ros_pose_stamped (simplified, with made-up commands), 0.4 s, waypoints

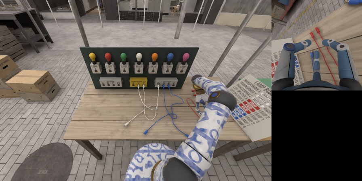R 433 -359 119, -63 -30 -72, 59 42 -69, 36, tips 0 -26 147, 23 13 147, -22 13 146. Base. Head 0 46. Camera 21 151 775, 70 0 -72, 0 -100 0
pose: {position: {x: 0.4329, y: -0.3591, z: 0.1193}, orientation: {x: -0.447, y: -0.813, z: 0.302, w: 0.219}}
gripper: {position: 0.0356}
thumb: {thumb_x: 0.0000, thumb_y: -0.0262, thumb_z: 0.1467}
index: {index_x: 0.0225, index_y: 0.0129, index_z: 0.1467}
middle: {middle_x: -0.0220, middle_y: 0.0125, middle_z: 0.1464}
base: {forward: 0.0000, left: 0.0000, turn_left: 0.000}
head: {pan: 0.001, tilt: 0.799}

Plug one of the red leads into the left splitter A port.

pose: {position: {x: 0.4111, y: -0.3815, z: 0.0624}, orientation: {x: -0.540, y: -0.701, z: 0.367, w: 0.288}}
thumb: {thumb_x: 0.0000, thumb_y: -0.0266, thumb_z: 0.1464}
index: {index_x: 0.0219, index_y: 0.0122, index_z: 0.1465}
middle: {middle_x: -0.0214, middle_y: 0.0126, middle_z: 0.1463}
